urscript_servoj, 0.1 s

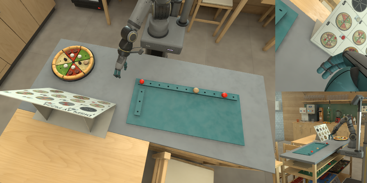R joints -17 12 -38 122 28 13 -24, 477 -135 69, 0 -1 -100, 94 -35 0, 47, tips 13 9 104, 18 69 106, 3 69 105. Torso joints 464. Base. Camera 880 64 763, -40 -11 -91, -24 97 -1
servoj([-0.2925, 0.2082, -0.6662, 2.1297, 0.4968, 0.2188, -0.4203])
rq_move(106)
set_thumb([0.013, 0.009, 0.104])
set_index([0.018, 0.069, 0.106])
set_middle([0.003, 0.069, 0.105])
set_torso([0.464])
set_base([0.000, 0.000, 0.0000])

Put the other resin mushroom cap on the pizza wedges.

servoj([-0.8458, 0.2336, -1.0158, 2.1712, 0.1989, 0.2198, 0.0795])
